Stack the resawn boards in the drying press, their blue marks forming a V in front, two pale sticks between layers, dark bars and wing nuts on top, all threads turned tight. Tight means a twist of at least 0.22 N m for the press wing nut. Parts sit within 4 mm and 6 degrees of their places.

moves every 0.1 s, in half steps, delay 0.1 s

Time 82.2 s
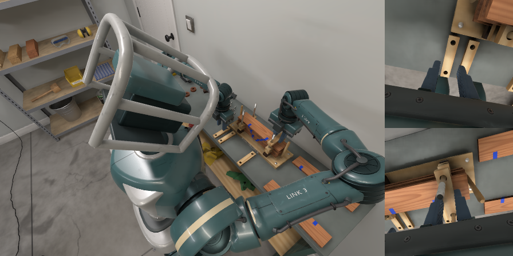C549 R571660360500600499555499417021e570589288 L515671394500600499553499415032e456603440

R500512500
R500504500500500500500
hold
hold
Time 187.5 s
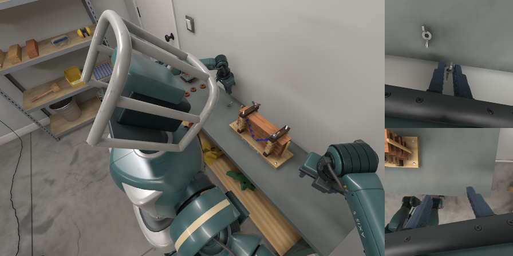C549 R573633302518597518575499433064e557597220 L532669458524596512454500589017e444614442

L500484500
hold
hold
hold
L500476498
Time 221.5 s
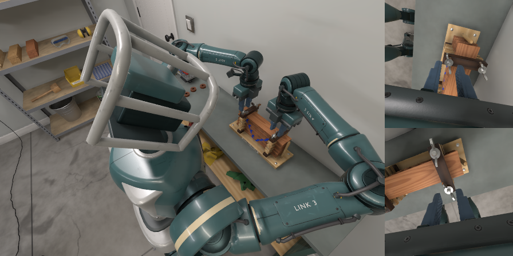C549 R563639355501600499546499411027e571588282 L538639391500600500584500554027e474588430

R500542500 L500540500
R500532500500504500497 L500532500500506500497
R498518498500534500500e500498498 L500518500502542500500
R500506500500568500497 L500506498500580500497
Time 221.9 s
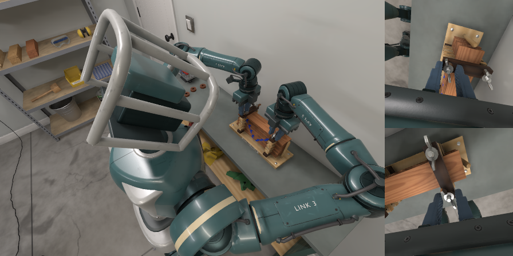C549 R563647355501600499543499410024e572592282 L539646391500600499585500552024e474591431

R500500500500586500500 L500500500500598498500
R500500500500588500497 L500500502500602498497
R500500500498588500500 L500500502502604500500
R500500500498582500497 L500500500502604500497
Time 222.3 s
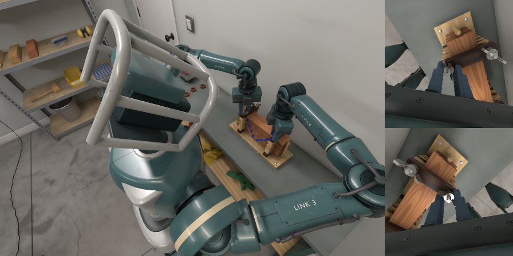C549 R563647355501600499484500401019e572590282 L539647391501600499599499485019e474594432

R500500500500552500500 L500500500500604500500
R500500500500520500497 L500500500500604500497
L500500500500604500500e500502500
R500500500500500500497 L500500500500604500497
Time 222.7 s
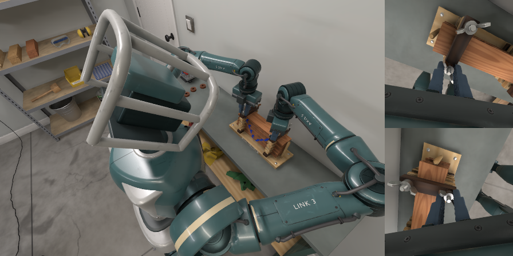C549 R563647355501600499455499411017e572589282 L539647391500600499562499421017e474596432

R500500500500500500497 L500500500500604500497
R500500500500500500497 L500500500500604498497
R500500500500500500497 L500500500500604498500
R500500500500500500497 L500500500500606500500
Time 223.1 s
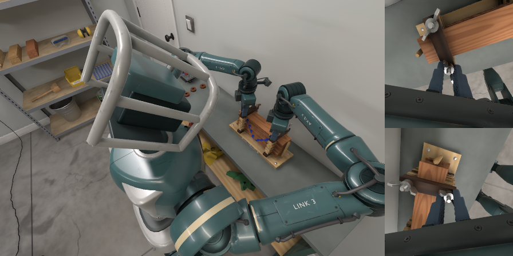C549 R563647355501600499455499411017e572589282 L539647391501600499492499400017e474597432

R500500500500500500497 L500500500502606500500
R500500500500500500497 L498500500502606500497
R500500500500502500497 L496500498500578500497
R502500500500502500497
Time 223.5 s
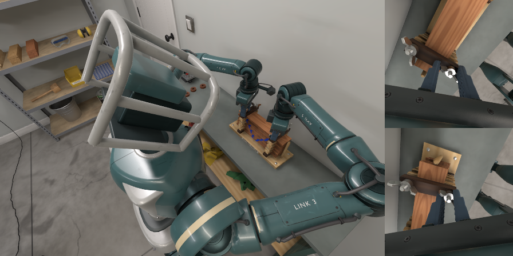C549 R563647355500600499455499411017e572589282 L540646391502600499433501426033e475599432

R502500500500500500497 L486502503500516502497
R502500500500500498497
R502500500500502498497
R502500500500502498497
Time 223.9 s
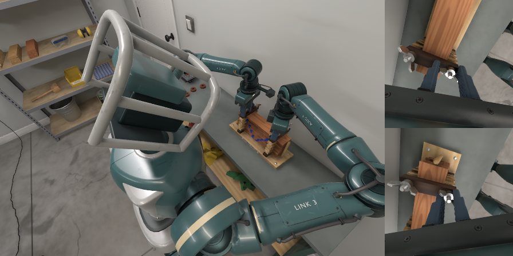C549 R563647355500600499455499411017e572589282 L541646390503600499427501432033e475599432

hold
R500500500500500498497
L484502505
hold
R500500500500502498497 L484502505501502506519
R500500500500528500500
R500500500498558500500 L484500505
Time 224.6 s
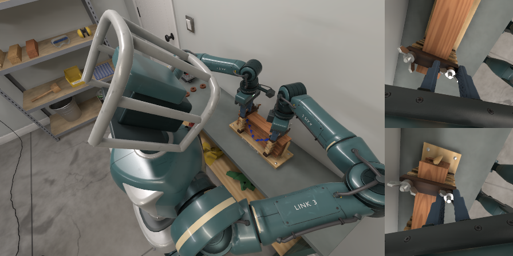C549 R563647355500600499455500411017e572589282 L541646390503600499427501432034e475599432

R500500500498578498500e496484500 L489482507500496502500
R500500500500580498500 L494458503500486500497
R500500500500556500500 L500448500500456502500
L502452500500424502500e501464492
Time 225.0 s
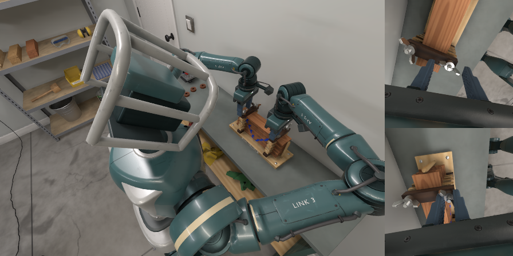C549 R563647355501600499418500443017e571587282 L538642391501600499429500429052e474597432

L500470500500404500500
L500492500500402500500
R500500500500500500497 L500510500498414500497
L500518500500434500500
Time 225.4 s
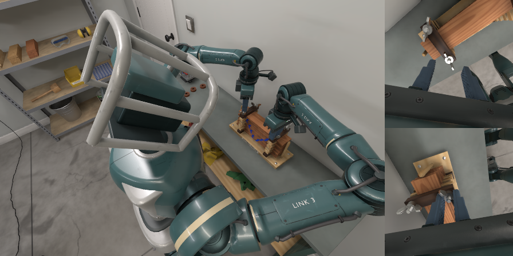C549 R563647355500600499413500451017e571587282 L539636391501600500484500401049e474592431

L500516500500460500497
hold
L500502500500498500497
R500500500500500500497 L500500500500500500500
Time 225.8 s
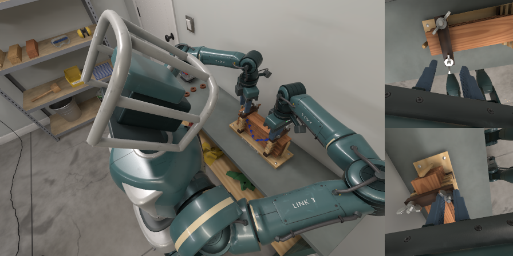C549 R563647355500600499413500451017e571587282 L539639391501600499516499401043e474592431

L500500500500500500497
hold
L500500500500500500497
hold
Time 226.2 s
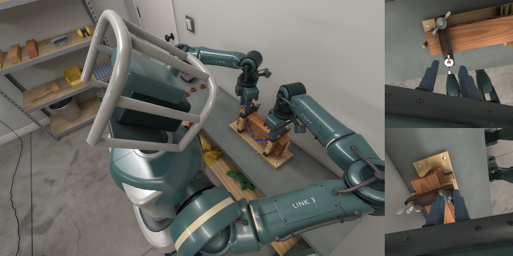C549 R563647355500600499413500451017e571587282 L539639391501600499516499401037e474592431

L500500500500500500497
hold
L500500500500500500496
R500500500500510500500 L500512500500506502500
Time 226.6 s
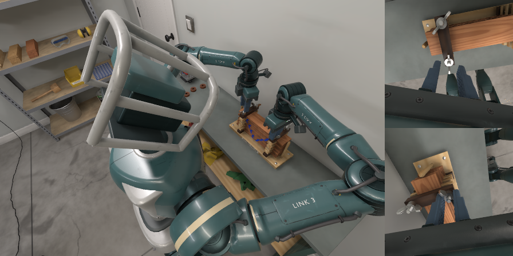C549 R563647355500600499413500451017e571587282 L539639391501600499516499401031e474592431

R500500500500524500500 L500528498500514502500
R500500500500524500500 L500538498500512502500
L500536498500506500497
L500524500500514500500
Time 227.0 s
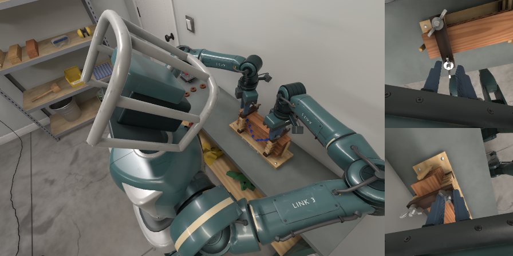C549 R563647355500600499408500462017e571586282 L539643391500600499510499400027e475595431

L500510500500528500497
L500500500500536500500
L500500500500540500497
L500500500500540500500
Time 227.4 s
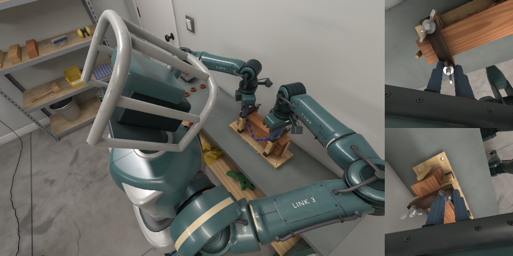C549 R563647355500600499407500463017e571586282 L539646391500600499493499400021e475597432

L500500500500540500497
L500500500500530500500
L500500498500516500497
hold
